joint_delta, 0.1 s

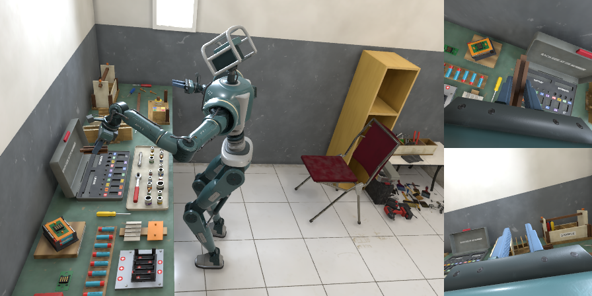R joints -48 48 29 137 -120 -9 -7, 397 -326 288, 94 29 20, 29 -96 0, 31. L joints 86 75 -66 89 72 -85 32, 523 516 315, 46 18 -87, 36 -93 0, 23. Torso joints 415. Base. Camera -51 1591 1143, 4 -83 -56, -99 -12 11

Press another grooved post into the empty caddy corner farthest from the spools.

R498501501500500498501500 L500500500501500499501477 B506485500
